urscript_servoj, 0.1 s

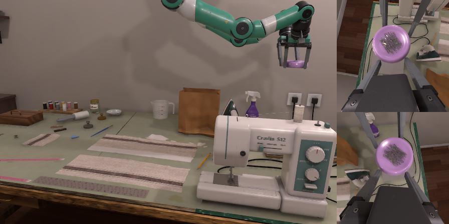R joints -8 60 55 -154 105 115, 516 -24 429, 6 44 -90, 99 -13 0, 70. L joints -2 52 71 -153 112 122, 507 82 429, 13 -42 -90, -96 -30 0, 69. Torso joints 568. Base. Camera 312 -1311 530, -28 92 -26, 96 29 1
servoj([-0.1379, 1.0431, 0.9555, -2.6842, 1.8385, 2.0016]) # right
rq_move(32) # right
servoj([-0.0337, 0.9141, 1.2423, -2.6781, 1.9525, 2.1241]) # left
rq_move(35) # left
set_torso([0.568])
set_base([0.000, 0.000, 0.0000])

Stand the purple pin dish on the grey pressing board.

servoj([-0.1398, 1.0354, 0.9565, -2.6715, 1.8295, 1.9971]) # right
rq_move(37) # right
servoj([-0.0359, 0.9073, 1.2411, -2.6660, 1.9439, 2.1162]) # left
rq_move(37) # left
set_torso([0.564])
set_base([0.000, 0.000, -0.0001])
